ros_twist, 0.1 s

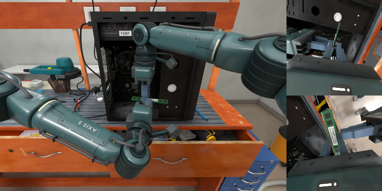R 544 -8 1123, 0 -1 -100, -98 21 -1, 26. L 506 -18 1113, 98 -20 0, 0 -1 -100, 16. Base. Head 0 29. Camera 120 0 1360, 88 0 -48, 0 -100 0

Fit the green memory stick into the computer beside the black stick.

right_twist: {linear: {x: 0.003, y: 0.005, z: 0.006}, angular: {x: 0.00, y: 0.00, z: 0.00}}
right_gripper: {position: 0.023}
left_twist: {linear: {x: 0.043, y: -0.014, z: -0.006}, angular: {x: 0.00, y: 0.00, z: 0.00}}
left_gripper: {position: 0.016}
cmd_vel: {linear: {x: 0.000, y: 0.000}, angular: {z: 0.00}}
head: {pan: 0.00, tilt: 0.00}
